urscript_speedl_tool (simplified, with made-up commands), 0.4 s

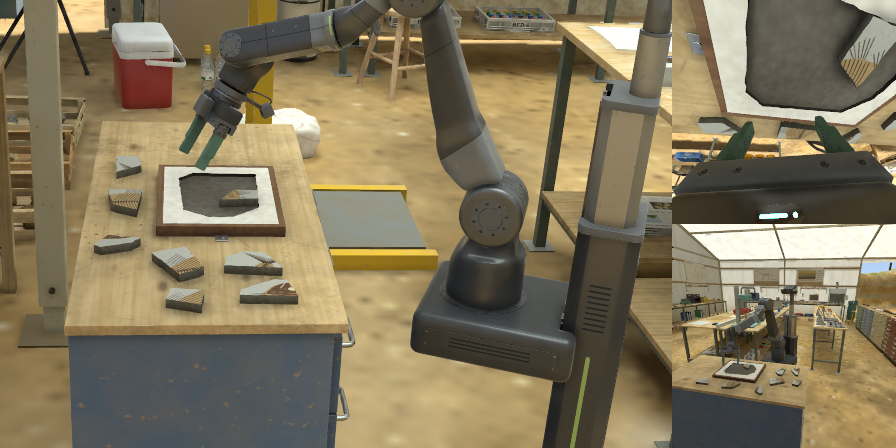R -227 781 2043, -46 86 -22, 43 -1 -90, 85. Base. Camera 1770, 3 41 91, 100 -6 0

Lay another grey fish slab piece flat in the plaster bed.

speedl(in_tool([-0.084, -0.189, 0.064, -0.21, -0.01, -0.34]), a=5)
rq_move(58)
set_base([0.000, 0.000, 0.000])
